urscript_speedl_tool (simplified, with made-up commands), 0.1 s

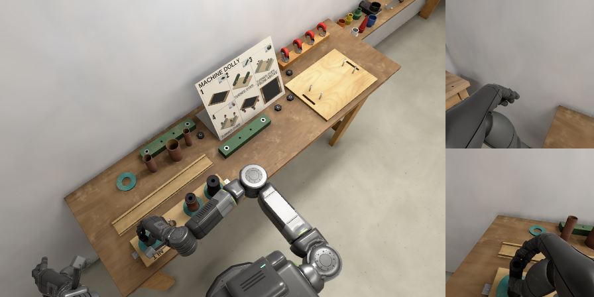R -310 1085 214, -52 83 -20, -52 -12 85, 21, tips 15 27 125, 24 64 126, 6 63 125, -10 42 56, -22 42 51. L -469 888 106, -15 82 55, 98 17 2, 96, tips 15 12 123, 21 -106 124, 4 -106 125, -13 -107 122, -28 -104 102. Base. Camera 1200, -2 89 46, 100 3 0

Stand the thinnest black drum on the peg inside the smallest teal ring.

right: speedl(in_tool([0.041, 0.013, -0.070, 0.00, 0.00, 0.00]), a=5)
right: rq_move(191)
right: set_thumb([-0.001, -0.013, 0.001])
right: set_index([0.003, 0.021, 0.000])
right: set_middle([0.001, 0.020, 0.001])
right: set_ring([0.000, 0.000, 0.000])
right: set_little([0.000, 0.000, 0.000])
left: speedl(in_tool([0.000, 0.000, 0.000, 0.00, 0.00, 0.00]), a=5)
left: rq_move(0)
left: set_thumb([0.000, 0.000, 0.000])
left: set_index([0.000, 0.000, 0.000])
left: set_middle([0.000, 0.000, 0.000])
left: set_ring([0.000, 0.000, 0.000])
left: set_little([0.000, 0.000, 0.000])
set_base([0.000, 0.000, 0.00])
